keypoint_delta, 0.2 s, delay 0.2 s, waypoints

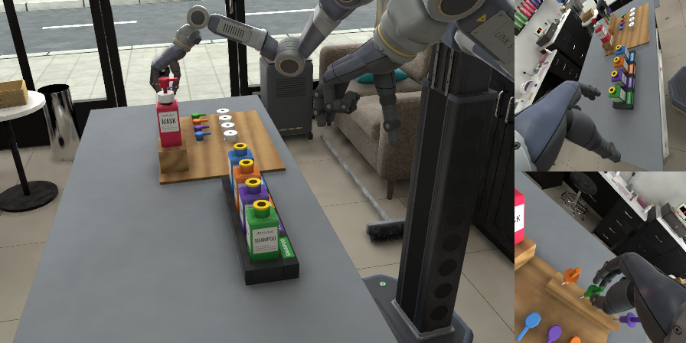R -286 472 1439, 0 100 0, -96 0 -26, 16, tips 15 32 125, 24 64 125, 6 62 125, -10 40 66, -21 39 59. L 135 276 655, 0 100 0, 70 0 -72, 96, tips 15 12 123, 23 -106 124, 6 -106 125, -10 -40 66, -21 -39 60. Base. Camera 627, -2 46 89, 100 3 0

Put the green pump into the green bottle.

R500506500485499497515499505t500509500i500493500m500492500r500501499l500501500 L500500501500500497500501497t500500500i499500500m500500500r500500500l501500501 B500500500
